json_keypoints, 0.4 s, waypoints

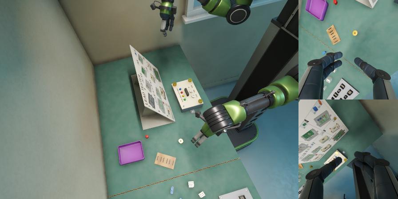R 393 -331 347, 0 0 -100, -74 -68 0, 29, tips 0 -24 145, 12 23 146, -12 23 147. L 486 198 162, 35 2 -94, -90 -28 -35, 29, tips 0 23 145, 12 -22 147, -12 -23 147. Base. Camera 724 365 926, -13 -51 -85, -92 38 -9
{"right": {"points": [393.6, -331.2, 467.2, 411.5, -314.4, 347.1, 375.1, -347.8, 347.2], "thumb": [0.0, -23.9, 145.4], "index": [11.5, 22.7, 146.5], "middle": [-11.5, 22.6, 146.6]}, "left": {"points": [443.3, 195.3, 274.4, 463.9, 191.5, 153.8, 507.5, 205.0, 170.6], "thumb": [0.0, 23.3, 145.3], "index": [11.5, -22.4, 147.0], "middle": [-11.5, -22.5, 146.8]}, "base": [0.0, 0.0, 0.000]}

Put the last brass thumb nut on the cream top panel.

{"right": {"points": [393.6, -331.2, 467.1, 411.4, -314.4, 347.1, 375.1, -347.8, 347.2], "thumb": [0.0, -24.3, 145.9], "index": [11.5, 22.6, 147.0], "middle": [-11.5, 22.3, 146.5]}, "left": {"points": [513.8, 160.1, 247.8, 502.8, 139.4, 127.7, 526.8, 181.9, 128.0], "index": [11.5, -22.4, 146.9], "middle": [-11.5, -22.2, 146.7]}, "base": [-0.2, 0.0, 0.000]}
